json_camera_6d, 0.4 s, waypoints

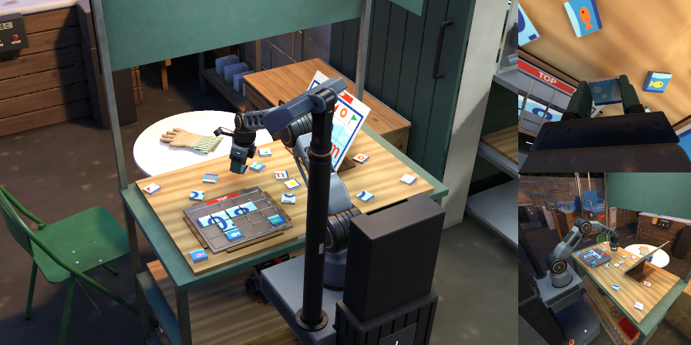R -74 -26 2366, -19 77 61, 31 -55 78, 45. Base. Camera 1419, -1 -82 -57
{"arm": {"position": [-0.074, -0.026, 2.366], "rotation": [-0.932, -0.336, 0.136, 0.310, -0.545, 0.779], "gripper": 0.045}, "base": [0.000, 0.000, 0.000]}

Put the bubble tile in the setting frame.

{"arm": {"position": [-0.029, 0.026, 2.294], "rotation": [-0.968, -0.080, -0.238, -0.155, -0.555, 0.817], "gripper": 0.036}, "base": [0.000, 0.000, 0.000]}
